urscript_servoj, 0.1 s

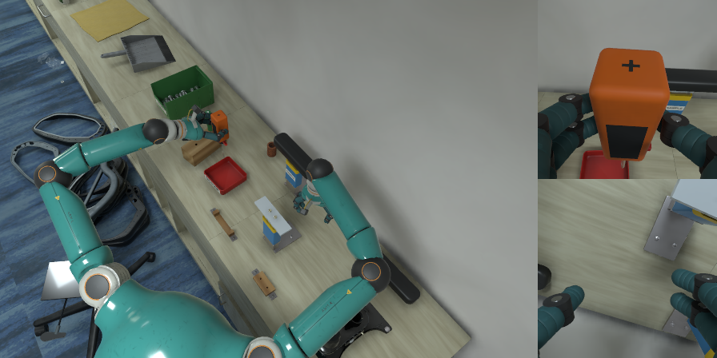R joints 129 62 -80 85 105 -96 -32, 572 -176 230, 5 -1 -100, 12 99 -1, 76, tips 0 -47 145, 12 46 147, -12 46 147. L joints 144 88 -101 102 -86 32 -69, 670 205 364, 77 -43 -46, -50 -87 -2, 35, tips 0 26 145, 12 -26 146, -12 -26 146. Torso joints 376. Base. Camera -114 -312 1355, 54 23 -81, 41 -91 1
servoj([2.2494, 1.0884, -1.4003, 1.4757, 1.8294, -1.6827, -0.5608]) # right
rq_move(102) # right
set_thumb([0.000, -0.047, 0.145]) # right
set_index([0.012, 0.046, 0.147]) # right
set_middle([-0.012, 0.046, 0.147]) # right
servoj([2.5157, 1.5279, -1.7706, 1.7740, -1.4925, 0.5663, -1.2008]) # left
rq_move(183) # left
set_thumb([0.000, 0.026, 0.145]) # left
set_index([0.012, -0.026, 0.146]) # left
set_middle([-0.012, -0.026, 0.146]) # left
set_torso([0.376])
set_base([0.000, 0.000, 0.0000])

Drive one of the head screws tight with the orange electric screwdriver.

servoj([2.2437, 1.1245, -1.4319, 1.4834, 1.8194, -1.6595, -0.4319]) # right
set_index([0.012, 0.046, 0.146]) # right
set_middle([-0.012, 0.046, 0.146]) # right
servoj([2.5460, 1.5059, -1.7569, 1.8299, -1.5169, 0.5810, -1.1313]) # left
rq_move(213) # left
set_thumb([0.000, -0.006, 0.131]) # left
set_index([0.012, 0.000, 0.137]) # left
set_middle([-0.012, 0.000, 0.136]) # left
